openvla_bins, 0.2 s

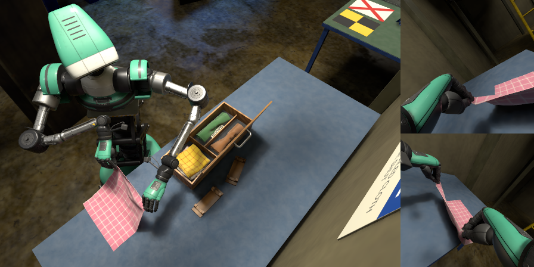R -410 154 1230, 17 73 66, -14 68 -72, 0, tips 16 46 125, 22 55 127, 4 46 125, -13 47 122, -28 49 110. L -232 322 1117, -25 87 42, 36 -32 88, 0, tips 13 -47 122, 23 -47 125, 4 -46 125, -12 -47 122, -27 -49 109. Base. Camera 2069, 2 -57 -82

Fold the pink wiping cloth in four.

130 129 128 128 128 128 1 128 128 128 128 128 128 128 128 128 128 128 128 128 128 128 134 125 130 128 128 128 0 128 128 128 128 128 128 128 128 128 128 128 128 128 128 128 128 128 128
